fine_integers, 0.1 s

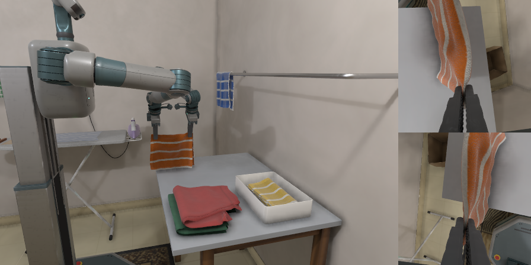R 418 247 1022, 0 39 -92, 0 -92 -39, 6. L 624 247 1022, 0 39 -92, 0 92 39, 5. Base. Camera 341 -1169 1392, 23 94 -24, 97 -24 0
41752,24727,102206,-27387,60,-9,584,62425,24748,102191,24,30757,6285,544,0,0,0

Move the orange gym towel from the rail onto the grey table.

41791,21703,100443,-27048,78,87,491,62450,21720,100402,-3,30663,6693,201,-15,-9,-2
